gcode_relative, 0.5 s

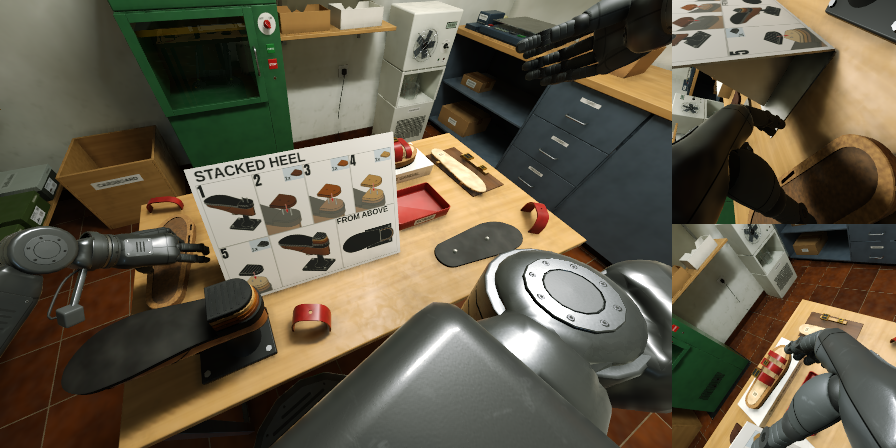R 236 -544 437, 79 33 -51, 18 -93 -31, 96, tips 15 -12 123, 21 106 124, 4 106 125, -13 107 122, -28 104 102. L 516 45 49, 35 -13 -93, 32 95 -1, 96, tips 15 12 123, 24 -105 124, 6 -106 125, -10 -40 66, -21 -39 60. Base. Head -38 48. Camera 73 -50 552, 49 -41 -77, -61 -79 3

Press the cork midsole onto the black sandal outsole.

T2 G91 G1 X10.8 Y10.3 Z8.3 A0.0 B-0.1 C-0.5 S96.0
